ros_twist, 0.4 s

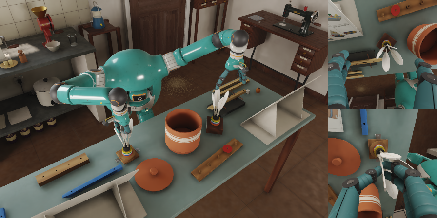R 494 -195 203, -21 5 -98, -94 -29 19, 0, tips 0 -8 145, 12 7 146, -12 7 146. L 505 352 318, -1 0 -100, 0 -100 0, 126, tips 0 75 145, 12 -74 147, -12 -74 147. Base. Camera 1309 -354 1007, -70 31 -64, 40 92 0

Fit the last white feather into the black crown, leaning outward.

right_twist: {linear: {x: 0.001, y: 0.001, z: -0.011}, angular: {x: -0.07, y: 0.04, z: 0.00}}
right_gripper: {position: 0.001}
right_thumb: {thumb_x: 0.000, thumb_y: 0.000, thumb_z: 0.000}
right_index: {index_x: 0.000, index_y: 0.000, index_z: 0.000}
right_middle: {middle_x: 0.000, middle_y: 0.000, middle_z: 0.000}
left_twist: {linear: {x: 0.000, y: 0.000, z: 0.000}, angular: {x: 0.00, y: 0.00, z: 0.00}}
left_gripper: {position: 0.126}
left_thumb: {thumb_x: 0.000, thumb_y: 0.000, thumb_z: 0.000}
left_index: {index_x: 0.000, index_y: 0.000, index_z: 0.000}
left_middle: {middle_x: 0.000, middle_y: 0.000, middle_z: 0.000}
cmd_vel: {linear: {x: 0.000, y: 0.000}, angular: {z: 0.000}}
